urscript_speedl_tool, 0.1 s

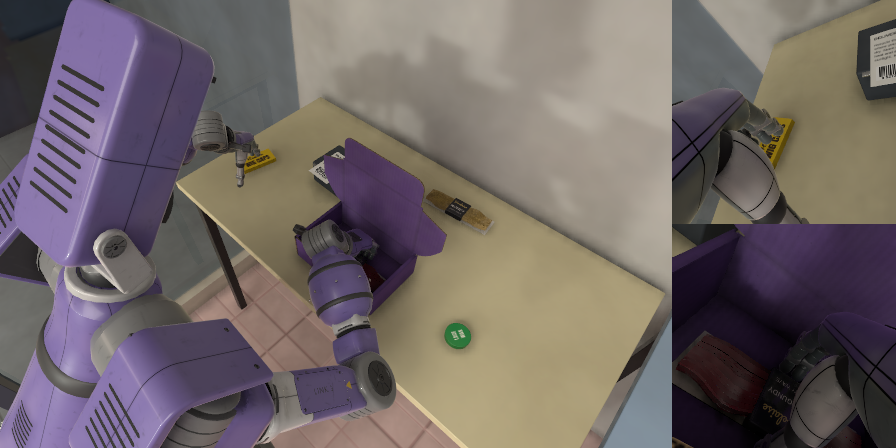R 25 873 596, 0 100 0, 70 0 71, 68, tips 15 4 125, 21 87 126, 4 88 126, -13 88 122. L -243 742 804, 0 100 0, -21 0 -98, 96, tips 15 12 123, 21 -106 124, 4 -106 125, -13 -107 122. Base. Camera 893, -1 77 63, 100 2 0

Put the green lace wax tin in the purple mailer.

speedl(in_tool([0.002, 0.003, -0.204, 0.00, 0.00, 0.00]), a=5) # right
rq_move(75) # right
set_thumb([0.000, 0.010, 0.000]) # right
set_index([0.000, 0.000, 0.000]) # right
set_middle([0.000, 0.000, 0.000]) # right
set_ring([0.000, 0.000, 0.000]) # right
speedl(in_tool([-0.005, -0.010, 0.006, 0.00, 0.00, -0.04]), a=5) # left
rq_move(0) # left
set_thumb([0.000, -0.010, 0.005]) # left
set_index([0.000, 0.010, 0.005]) # left
set_middle([0.000, 0.015, 0.000]) # left
set_ring([0.000, 0.015, 0.000]) # left
set_base([0.000, 0.000, 0.00])
